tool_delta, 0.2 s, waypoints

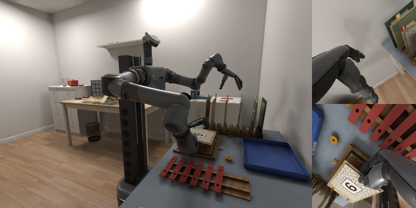R 155 287 637, 46 19 87, -5 98 -19, 0, tips 18 40 123, 24 56 125, 6 54 124, -14 43 56. L 503 116 1096, 0 100 0, -89 0 46, 96, tips 17 13 122, 29 -106 123, 6 -107 125, -18 -107 121. Base. Camera 348, -1 19 98, 100 3 0

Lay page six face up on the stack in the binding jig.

R499499503492500499500t501505498i500496499m500497499r500500500 L499500500 B500500500
